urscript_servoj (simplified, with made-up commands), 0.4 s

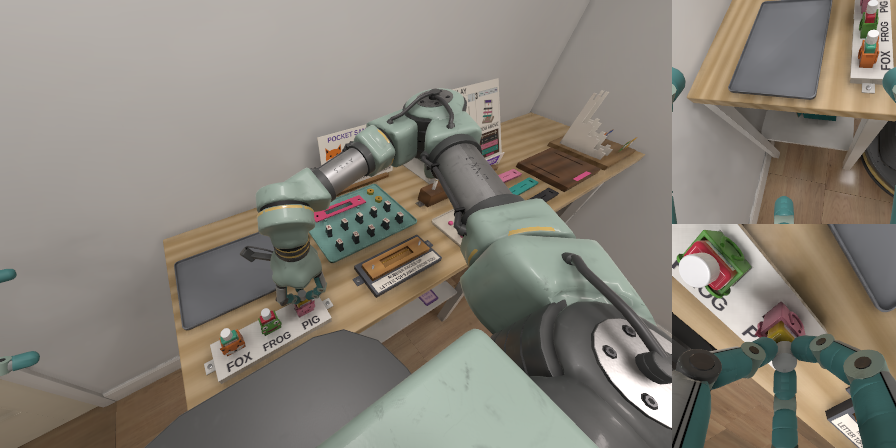R joints 96 33 -106 130 -122 92 -40, 363 -116 92, 0 0 -100, 34 -94 0, 14, tips 0 -14 147, 13 7 147, -13 9 147. L joints 36 75 -29 111 -80 72 -144, 450 284 213, 28 -77 -57, -86 -47 21, 142, tips 0 82 147, 71 -41 147, -71 -41 147. Torso joints 343. Base. Camera 94 -39 579, 60 -36 -72, -51 -86 0
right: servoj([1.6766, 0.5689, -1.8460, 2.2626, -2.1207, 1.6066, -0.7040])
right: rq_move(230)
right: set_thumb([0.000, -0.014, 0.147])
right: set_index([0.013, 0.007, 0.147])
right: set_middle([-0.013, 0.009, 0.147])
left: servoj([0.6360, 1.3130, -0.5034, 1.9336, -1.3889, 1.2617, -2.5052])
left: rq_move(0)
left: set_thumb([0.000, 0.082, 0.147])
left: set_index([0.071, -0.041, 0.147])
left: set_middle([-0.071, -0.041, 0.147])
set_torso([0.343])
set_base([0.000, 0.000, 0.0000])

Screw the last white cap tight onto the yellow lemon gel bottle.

right: servoj([1.5454, 0.5919, -1.6921, 2.2598, -2.2265, 1.7810, 0.2172])
right: rq_move(255)
right: set_thumb([0.000, -0.002, 0.140])
right: set_index([-0.004, -0.002, 0.136])
right: set_middle([0.001, -0.001, 0.137])
set_base([0.000, 0.000, -0.0002])
